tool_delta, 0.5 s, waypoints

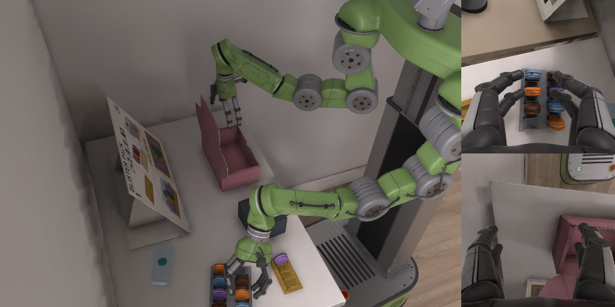R -20 1094 1252, 0 100 0, 45 0 -89, 126, tips 18 -74 147, 18 74 147, -18 74 147, -18 -74 147. L 34 1107 563, -22 83 -52, -97 -25 1, 46, tips 18 31 147, 18 -31 147, -18 -31 146, -18 31 146. Base. Camera 1192, 0 72 69, 100 0 0

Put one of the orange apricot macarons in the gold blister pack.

R500500500500500500500 L478489536499499499501t500500500i500500500m500500500r500500501
